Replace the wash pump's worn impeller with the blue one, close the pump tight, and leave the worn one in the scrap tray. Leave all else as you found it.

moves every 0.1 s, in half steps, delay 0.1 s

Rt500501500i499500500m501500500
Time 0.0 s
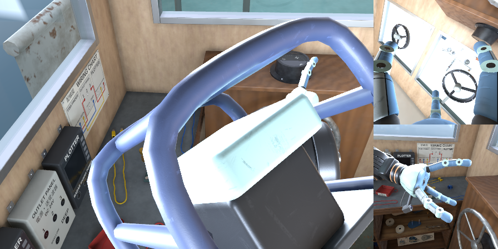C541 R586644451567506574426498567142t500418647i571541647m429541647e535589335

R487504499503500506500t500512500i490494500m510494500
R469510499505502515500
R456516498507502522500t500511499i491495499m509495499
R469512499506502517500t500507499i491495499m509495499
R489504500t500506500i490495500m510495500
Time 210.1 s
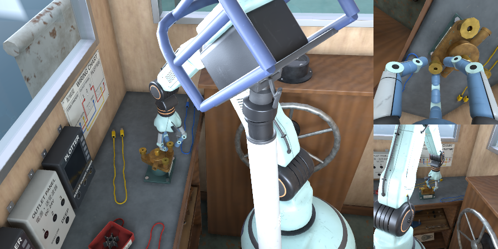C541 R475724487500600500400500497034t500474646i521513647m479512647e520603444

R500502500500396500500
R500500500501396501500
R500500500501402501500t500504500i496497500m504498500
R500500500500442500500
R500500500500482500500t500504500i496497500m504498500
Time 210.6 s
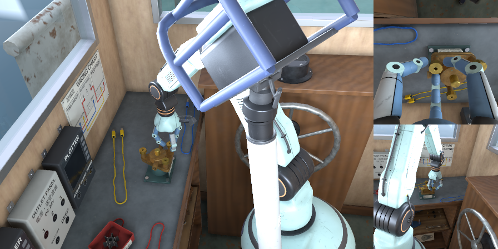C541 R475725487500600500442500419031t500476646i520512647m480512647e520603444

Rt500504500i495498500m504498500
R500500500500502500500t500504500i496498500m504498500
Rt500504500i499500500m501500500
Rt500508497i488493494m512493494
Rt500517491i476487485m523486485
Rt500523486i469482477m530482477
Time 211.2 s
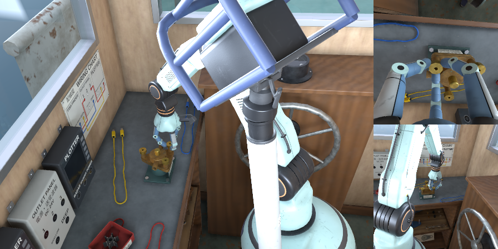C541 R474725487500600500443500418021t500481646i516509647m484509647e520603444

R500500500500506500500t500522487i471483478m529484479
R500500500500540500500t500522487i470483478m529485479
R500498500500578500500t500522487i470482477m530485479
R501498499500594500500m530484478
R501498499499598499500
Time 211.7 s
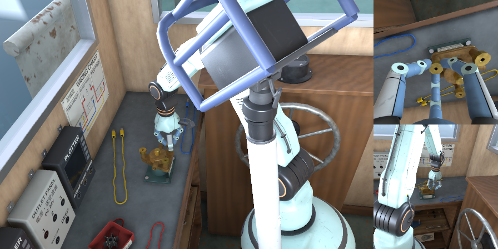C541 R474725487500600500417500445019t500483645i516509646m485508646e520603444

R500498500499598499500
R499498499500598500500
R500498497500596500500
R500498497499598499500
R499498499499598499500i469483476m530485478
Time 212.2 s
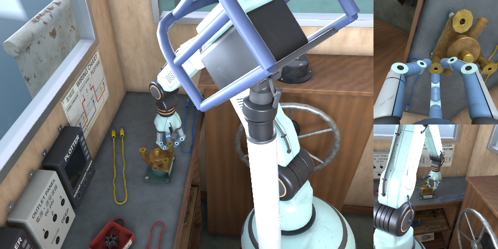C541 R475725487500600500405500532019t500482645i516508646m485508646e520603444

R499498499499598499500
R499498499501598499500
R499498499501594499500
R499498499500578500500
R499498499500566500500
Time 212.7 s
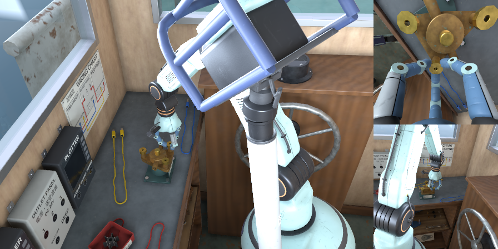C541 R475725487500600500465500594019t500482645i516508646m485508646e520603444

R499498499500558500500
R497498500500552500500
R497498500500538500500
R497498500500526500500
R497498500500520500500
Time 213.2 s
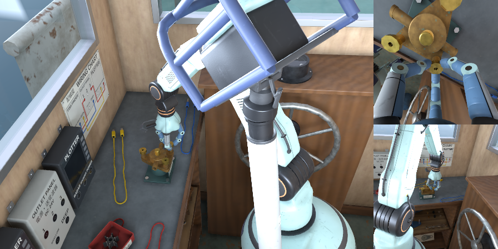C541 R475725487500600500510500599019t500482645i516508646m485509646e520603444

R497498500500518500500
R497498500500516500500
R497498500500518500500
R497498500500518500500m529485479
R497498500500518500500
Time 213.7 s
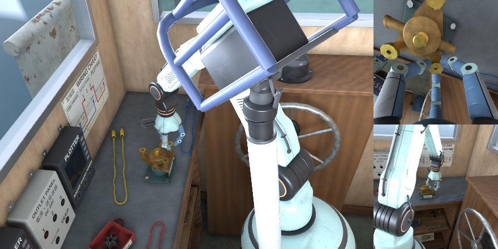C541 R475725487500600500528500596019t500482645i516508646m486509645e520603444

R497498500500518500500
R497498500500518500500
R496498502500518500500i467485476m527483479
R496498502499518501500
R500500500500496500500
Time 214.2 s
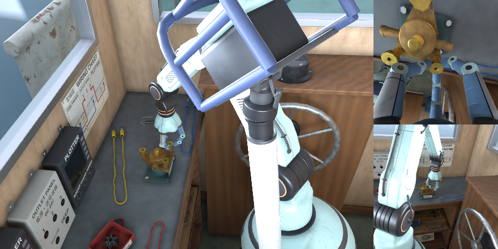C541 R475725487500600500543500590019t500483645i517508646m487510645e520603444

hold
hold
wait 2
Rt500516491i475489485m520488487
R500500500499498501500t500505498i492496497m506496497
Rt500499500i501500500m499501500
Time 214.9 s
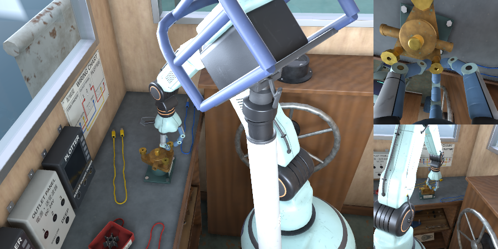C541 R475725487500600500540500592019t500483645i516508646m486509645e520603444

R500500500500492500500t500497500i503501500m497502500
R499500499500462500500t500496500i504502500m496502500
R497500500500428500500
R499498501500412500500
R499498501501416501500t500503501i495499500m502498501
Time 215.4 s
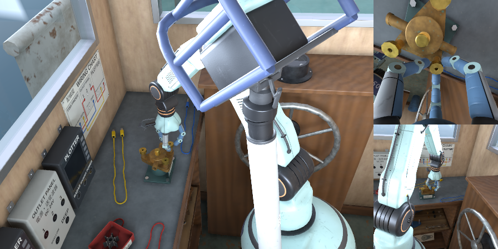C541 R475725487500600500513500599029t500478646i521510647m482511646e520603444

R500498500501448501500i495499500
R500500500t500504501i495499500
Rt500501499i499500499m501499499
R500500500499502499500t500508496i490494494m510494494
Rt500515492i482489489m519489489
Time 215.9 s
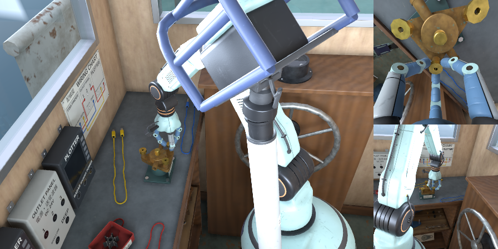C541 R474725487500600500473500596024t500480647i517510647m483510647e520603444

Rt500519490i477487485m524486485
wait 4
Ri478488487
R500496500
hold
hold
R500498500500520500500t500516492i480489488m522488487
R500498500500538500500
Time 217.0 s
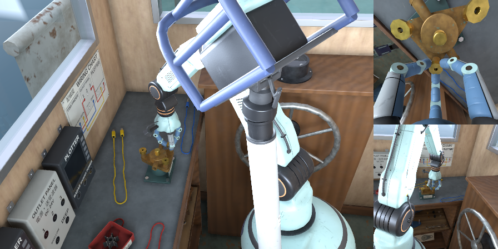C541 R474725487500600500474500596020t500482645i515508645m484509646e520603444

R500496500500546500500
R500496500500548500500i478492488m520486487
R500498500500546500500
R500498500500546500500t500518490i473494484m520481484
R500498500500546500500t500520489i469494482m522478482
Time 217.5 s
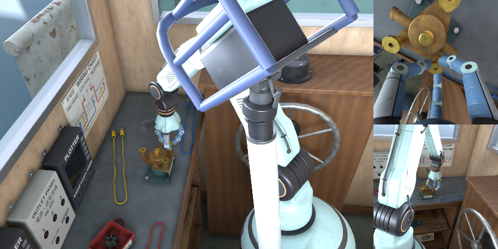C541 R475725487500600500514500599019t500483645i518504645m488513645e520603444

R500498500500544500500t500522487i466493479m524476479
R500496500500534500500i466494479m523475479
R500496500500524500500i466495479
R500500500500498500500i466496479m522473478
hold
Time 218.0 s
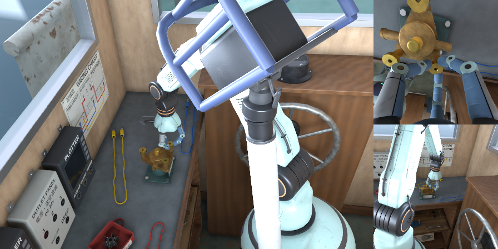C541 R474725487500600500546500589019t500483645i517503645m488514645e520603444

Ri466497479m522472478
hold
Ri465498479m522472478
Rt501519489i470494481m523477480
Rt500508496i486499494m510490494
Rt500499500i501500500m499500500
R501500499500500500500t500497500i502502500m497501500
R500498500t500496500i503503500m496501500
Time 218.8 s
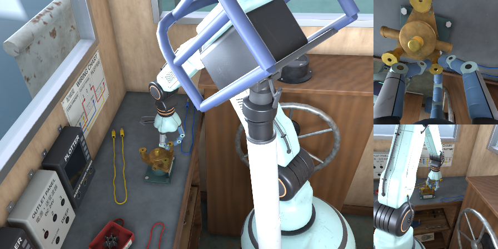C541 R474725487500600500541500591021t500482645i518504645m487514645e520603444

R500488500500492500500t500491500i506508500m491502500
R500474500500484500500t500494501i505508501m492500501
R501462499500476500500i502506501m494499501
R500456494500470500500t500499501
R495466473500462500500
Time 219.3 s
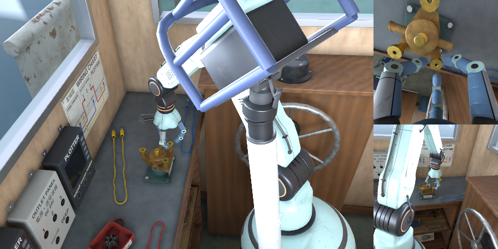C541 R475720487500600500531500595037t500474646i524512646m478515646e522601442

R491480448500452500500m500499500
R488494427500446500500
R489500417500444500500i500501500
R491512432500448500500
R494524459499456501500
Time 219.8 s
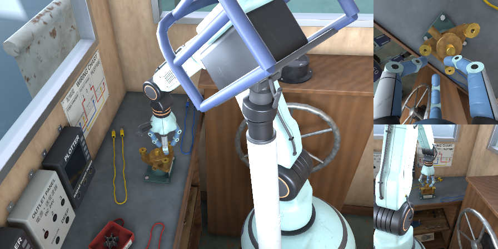C541 R472715472500600500487500599037t500474646i523513646m477513646e526597434

R498530482497468500500
R500532494500476500500
R499530499500482500500
R500526500500484500500t500503500i498499500m502498500
R500516500500490500500t500506500i495497500m505497500
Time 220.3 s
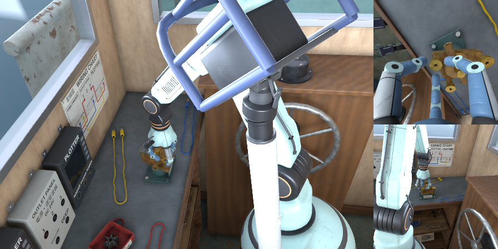C541 R471722467500600500458500591037t500474646i523513646m477513646e523598434

R500506500500496500500t500508497i489494496m511494496
R500500500t500504500i496498500m504498500
Rt500503501i498499501m500500501
Rt500502499i496498499m505497498
Rt500513493i483490490m518489489
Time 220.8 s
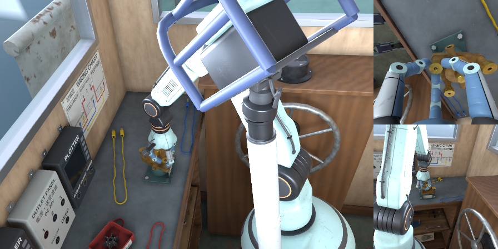C541 R471724467500600500453500588025t500480646i517510646m482510646e521599435

Rt500521487i473484480m529483479
Rt500522488i473484480m529484479
Rt500521488
Rt500519489i475486482m526486482
Rt500514493i481490489m520490488
R500498500500514500500t500516492i479488487m522489486
R500498500500534500500t500518490i476486484m525487483
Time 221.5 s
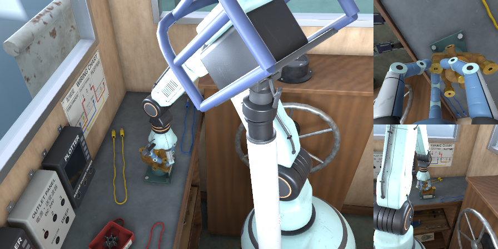C541 R471725467500600500453500589019t500482644i515509645m484508645e521599435

R499498499500544500500t500514493i480489488m520490488
R499498499500546500500i481490489m519490489
R500498500500546500500t500515492i480490488m521489487
R499498501500548500500t500517491i476488485m523487485
R497498500500548500500
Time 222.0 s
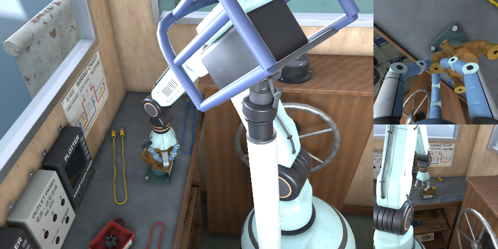C541 R472725467500600500489500599020t500482645i516508645m485509645e521599435

R497498500500546500500
R499498501500546500500t500520489i473488482m525484482
R499498501500546500500t500521488i471488481m525482480
R499498501500546500500i470490481m524480480
R500498500500546500500t500518490i473494485m521480483
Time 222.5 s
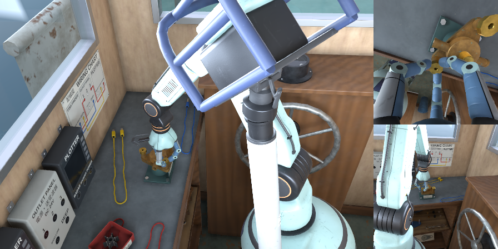C541 R471725467500600500533500595019t500483644i517505644m487512645e521599435

R500498500500546500500t500520488i470495482m523477480
R500498500500546500500
R500498500500538500500i470496482m522476480
R500498500500526500500i469497482
R501498501500518500500m521474480
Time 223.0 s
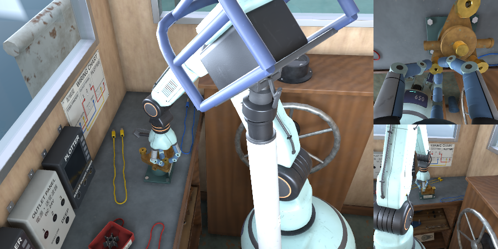C541 R471725467500600500567500574019t500483644i517504644m488513644e521599435

R501496501500516500500
R500500500500500500500i468499482m521473479
hold
Rt501519489i468500482m521472479
hold
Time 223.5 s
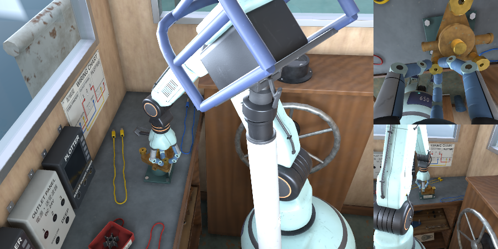C541 R471725467500600500572500570018t500483644i516504644m487513645e521599435

Rt501519489i468501482m520471479
Rt501519489i469499483m521473479
Rt500509496i484499493m512487492
Rt500499500i500499500m501500500
R501500499500500500500t500498500i502501500m499501500
Rt500496500i503503500m496501500
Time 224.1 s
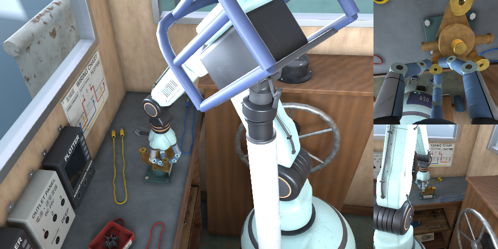C541 R471725467500600500572500570020t500483644i517504645m487514645e521599435

R500490500500492500500t500493501i506507501m492501501
R500474500500480500500i504507501m493499501
R499462501500470500500t500497501i503506501
R494458503500462500500t500499501
R475464515500448500500t500499501i500502501m498500501
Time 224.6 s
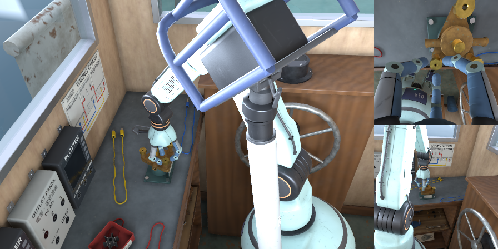C541 R471720467500600500562500579034t500475645i523511646m479514646e524598434

R450478533500434500500
R430494547500424500500
R417500554500418500500
R428508545499424501500t500499500
R452520532500436503500
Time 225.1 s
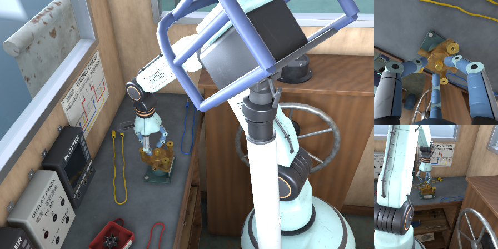C541 R457715476500600500504500600036t500474646i523513647m478514647e516602438

R474530517501450501500
R490532507501464501500
R499532501501472501500
R501530499501476501500i499500500m501499500
R501520499500484500500t500510500i496498500m504497500
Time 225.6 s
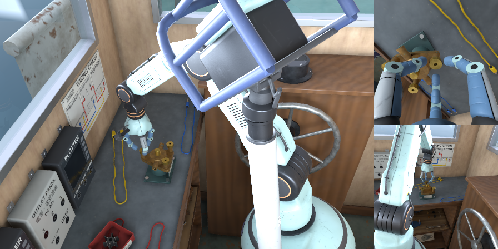C541 R450722481500600500461500592037t500473646i523513647m478514647e509609443

R500508500500492500500
Rt500504500i496498500m504497500
Ri495498500m505497500
Rt500499500i496498500m505497500
Rt500501500i499499500m501499500
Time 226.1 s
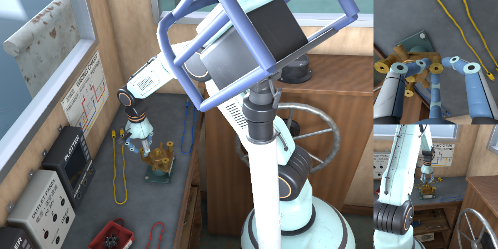C541 R450725481500600500453500588026t500480646i518511647m482510647e508610444

Rt500508497i491495495m509495495
Rt500518492i479488487m521488487
Rt500525485i470483477m530483476
Ri470482478m530483477
Rt500523486m529485478
R500498500500512500500m529485479
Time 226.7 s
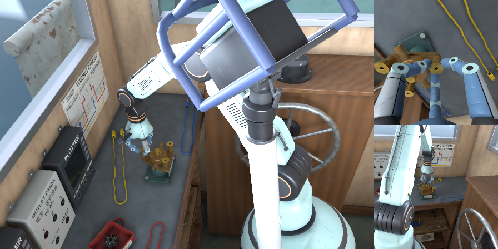C541 R450725481500600500453500588019t500483645i516510646m485507645e508610444

R500498500500530500500
R499498501500542500500t500522487
R499498501500548500500
R499498501500546500500
R499498501500546500500
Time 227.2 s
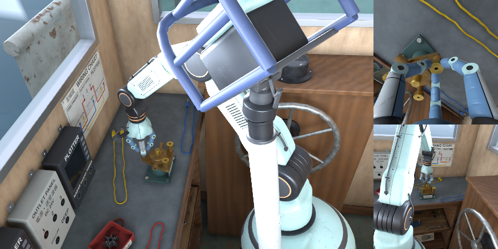C541 R450725481500600500484500599019t500483645i517509646m486508645e508610444

R499498501500548500500
R499498501500548500500
R499498501500546500500i469484478
R499498501500546500500
R497498503500548500500i468486478m526484480
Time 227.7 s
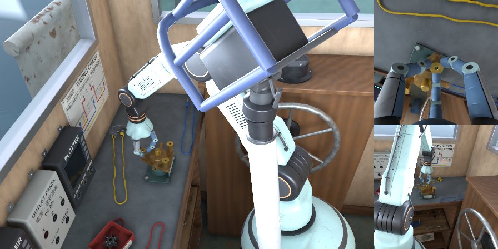C541 R450725480500600500527500596019t500483645i518508646m487509645e508610444

R497498503500548500500
R497498503501538499500
R497498503501526499500
R497498503500520500500i467488478m525482480
R500500500500500500500
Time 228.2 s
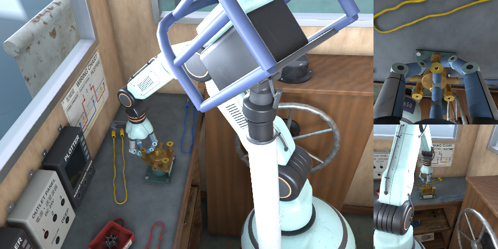C541 R450725480500600500557500582019t500483645i518507646m488510645e508610444

hold
Ri466488478m524481481
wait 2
R499500501500500500500t501521488i471487481m522484483
Rt500510495i485495493m511492493
Rt500499500i500500501m499500500
R499498501t500497500i502501500m498501500
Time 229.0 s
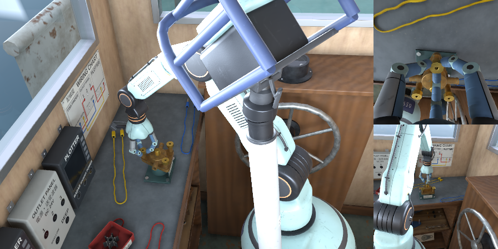C541 R450725480500600500555500584020t500483645i519508646m487510645e508609444

R499486501t500496500i503502500m496502500
R500468500t500487500i511508499m487506500
R501446499t500479500i514510500m480510500
R506430497502500504500t500485501i511508501m484507501
R519420488509500514500m491504501
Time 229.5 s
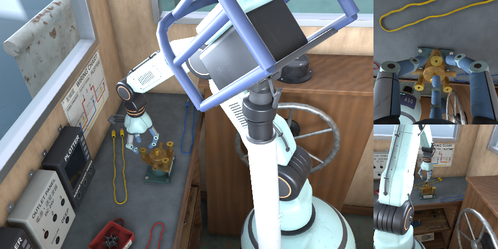C541 R450716480499600501555500583052t500465646i530516646m472517646e511607442

R536414479515500525500
R547414473521502533500i500501500
R552418469523502537500
R551424468523500537500
R548430471523500534500
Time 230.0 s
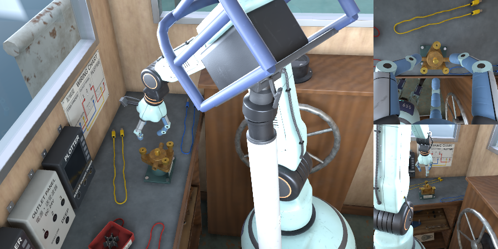C541 R460694474472594517555501583060t500462647i533518647m467519647e537592426

R537446477518500528500
R525464485511500518500
R511484494505500507500
R501496499501500501500
hold
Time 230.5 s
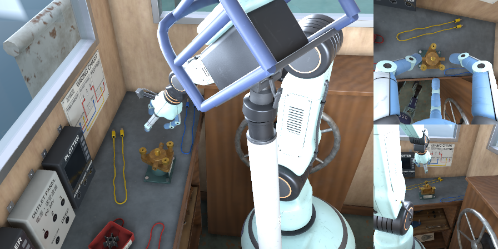C541 R467683470455585528555501583060t500462647i533519647m467519647e559588412

hold
hold
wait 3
R500502500
hold
hold
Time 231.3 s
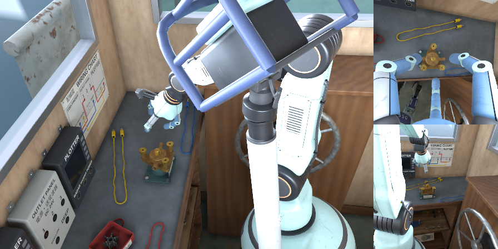C541 R467683470456585528555501583060t500462647i533519647m467519647e559588412

hold
hold
hold
hold
hold
